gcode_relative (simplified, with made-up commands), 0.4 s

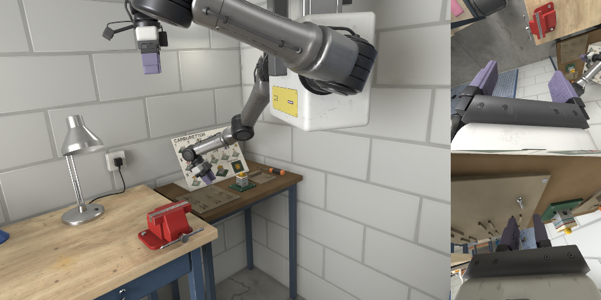R 269 -627 50, -50 20 -85, -64 -74 20, 28. L 448 -30 621, 0 0 -100, 0 -100 0, 94. Base. Camera 385 841 618, -13 -95 -27, -99 16 -6

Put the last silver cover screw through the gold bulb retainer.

T1 G91 G1 X-1.6 Y-2.2 Z-5.6 A3.9 B-3.2 C1.9 S20.0
